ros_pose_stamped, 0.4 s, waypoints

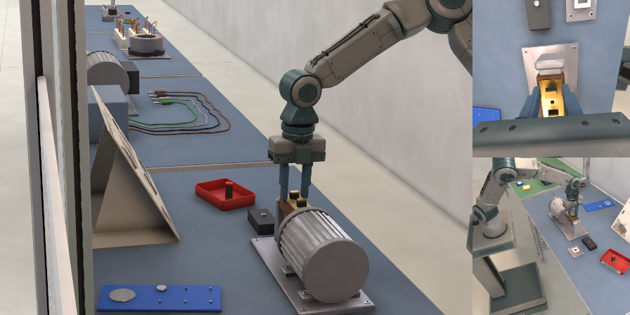R 559 -114 990, 0 1 -100, -98 -19 0, 34. Base. Camera 809 1425 1570, -8 -95 -31, -100 7 3
pose: {position: {x: 0.5592, y: -0.1138, z: 0.9901}, orientation: {x: -0.771, y: 0.637, z: 0.000, w: 0.003}}
gripper: {position: 0.0343}
base: {forward: 0.0000, left: 0.0000, turn_left: 0.000}

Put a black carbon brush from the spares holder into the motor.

pose: {position: {x: 0.5595, y: -0.1158, z: 1.0170}, orientation: {x: -0.771, y: 0.637, z: 0.000, w: 0.003}}
gripper: {position: 0.0741}
